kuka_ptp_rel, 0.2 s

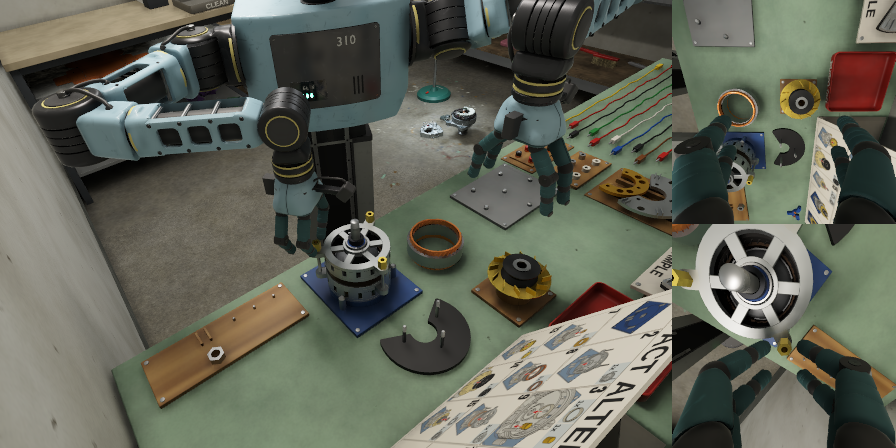R joints 91 37 -90 119 -89 91 -73, 377 -81 125, 0 0 -100, 91 -42 0, 26, tips 18 -21 131, 19 21 131, -19 22 131, -19 -22 131. L joints 127 59 -114 114 -70 91 80, 423 241 220, 0 0 -100, 87 49 0, 110, tips 19 63 131, 19 -63 131, -19 -63 131, -19 63 132. Torso joints 701. Base. Camera 917 -51 611, -76 3 -65, 11 99 -9

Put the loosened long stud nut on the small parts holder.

R: PTP_REL {A1 -0.22, A2 -1.03, A3 0.16, A4 0.38, A5 -0.06, A6 0.07, A7 27.01}
R: GRIP(18.3)
R: SET_thumb({thumb_x 0.0, thumb_y 3.9, thumb_z -1.0})
R: SET_index({index_x 0.0, index_y -7.1, index_z -0.9})
R: SET_middle({middle_x 0.0, middle_y -7.1, middle_z -1.1})
R: SET_ring({ring_x 0.0, ring_y 6.1, ring_z -0.3})
L: GRIP(109.8)
